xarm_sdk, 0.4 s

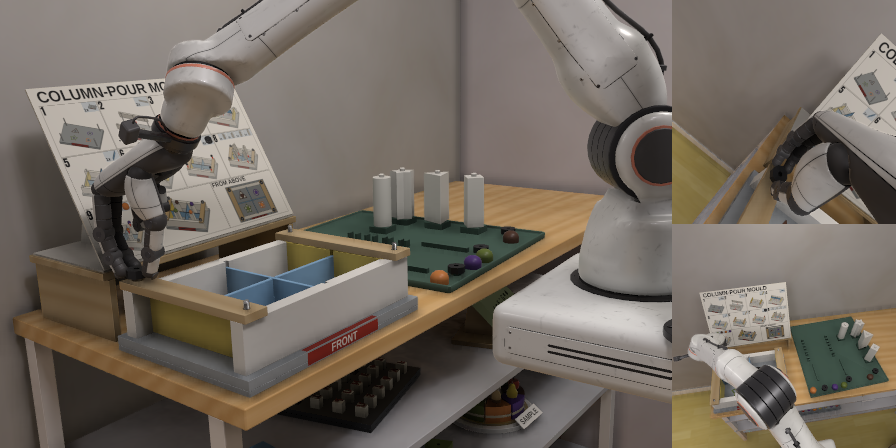R 652 362 130, 0 0 -100, 100 6 0, 21, tips 18 42 176, 34 84 178, 9 84 178, -14 61 79, -31 60 72. Base. Camera -218 1007 426, 60 -77 -23, -79 -61 -4
arm.set_servo_cartesian([652.4, 361.8, 129.7, 179.9, -0.3, 93.7])
arm.set_gripper_position(128)
arm.move_thumb(17.9, 42.0, 176.4)
arm.move_index(34.3, 83.9, 178.4)
arm.move_middle(8.8, 83.8, 178.4)
arm.move_ring(-14.0, 61.3, 79.1)
arm.move_little(-31.3, 59.8, 72.1)
base.move(0.0, 0.0, 0.0)

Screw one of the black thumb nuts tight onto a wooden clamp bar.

arm.set_servo_cartesian([651.7, 362.1, 133.7, 180.0, -0.2, 93.4])
arm.set_gripper_position(165)
arm.move_thumb(17.7, 38.0, 176.6)
arm.move_index(33.6, 87.2, 178.4)
arm.move_middle(8.7, 86.7, 178.1)
arm.move_ring(-14.2, 61.7, 78.7)
arm.move_little(-30.7, 59.8, 72.1)
base.move(-0.1, -0.1, 0.0)
